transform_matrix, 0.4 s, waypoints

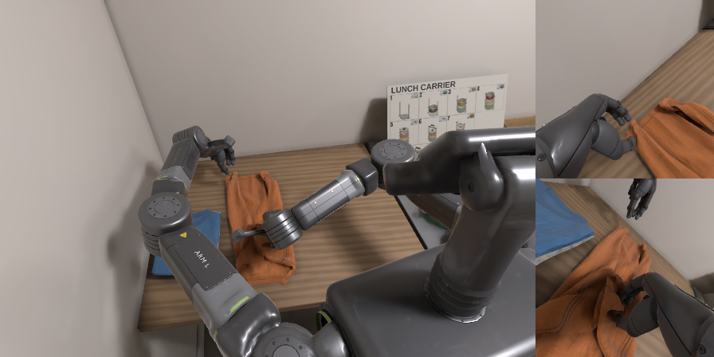R 433 116 22, 3 -3 -100, 98 -18 4, 23, tips 15 28 124, 24 66 125, 6 66 125, -10 40 66, -21 39 60. L 712 172 87, -6 -18 -98, -88 47 -4, 28, tips 15 -26 124, 24 -68 125, 6 -68 125, -9 -40 66, -21 -39 60. Base. Camera -64 265 764, 69 -20 -69, -32 -95 -4
right matrix: 0.180 0.983 0.031 0.433 0.983 -0.179 -0.028 0.116 -0.022 0.035 -0.999 0.022; gripper: 0.023; thumb: 0.015 0.028 0.124; index: 0.024 0.066 0.125; middle: 0.006 0.066 0.125; ring: -0.010 0.040 0.066; little: -0.021 0.039 0.060
left matrix: -0.473 -0.880 -0.057 0.712 -0.861 0.474 -0.182 0.172 0.187 -0.037 -0.982 0.087; gripper: 0.028; thumb: 0.015 -0.026 0.124; index: 0.024 -0.068 0.125; middle: 0.006 -0.068 0.125; ring: -0.009 -0.040 0.066; little: -0.021 -0.039 0.060
base: 0.000 0.000 0.000

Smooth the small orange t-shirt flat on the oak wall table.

right matrix: 0.180 0.983 0.031 0.433 0.983 -0.179 -0.028 0.114 -0.022 0.035 -0.999 0.021; gripper: 0.019; thumb: 0.015 0.032 0.124; index: 0.024 0.062 0.125; middle: 0.006 0.062 0.125
left matrix: -0.472 -0.879 -0.057 0.712 -0.861 0.475 -0.182 0.172 0.187 -0.037 -0.982 0.087; gripper: 0.027; ring: -0.010 -0.041 0.066
